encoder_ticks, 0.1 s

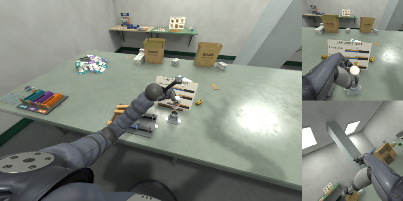R joints 96 47 -37 116 21 -90 114, 540 -279 716, 94 33 -2, 31 -88 37, 96, tips 15 -12 123, 21 106 124, 4 106 125, -13 107 122, -28 104 102. L joints 36 13 -34 115 17 -87 76, 564 9 205, 19 -60 -78, -95 -31 1, 17, tips 16 -25 124, 15 -68 125, 7 -45 63, -10 -42 56, -22 -42 51. Torso joints 697. Base. Head 17 45. Camera 128 23 610, 67 21 -71, 30 -95 0
3138,2587,1625,3367,2284,1019,3344,96,15,-12,123,21,106,124,4,106,125,-13,107,122,-28,104,102,2458,2191,1665,3360,2239,1055,2912,17,16,-25,124,15,-68,125,7,-45,63,-10,-42,56,-22,-42,51,697,0,0,2048,2246,2562

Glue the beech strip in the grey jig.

3138,2587,1625,3367,2284,1019,3344,96,15,-12,123,21,106,124,4,106,125,-13,107,122,-28,104,102,2451,2184,1656,3349,2225,1069,2915,1,17,-38,121,17,-56,122,7,-45,63,-11,-42,57,-21,-41,52,697,0,0,2048,2245,2561
